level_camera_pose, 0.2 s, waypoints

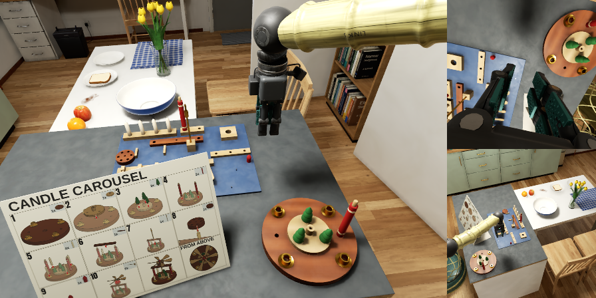R 95 444 561, 0 100 -1, 4 -1 -100, 33. Base. Camera 698, -2 69 73, 100 4 0
R524611390500600499504499400033 B500500500

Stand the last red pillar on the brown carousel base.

R514611400500600500504500400033
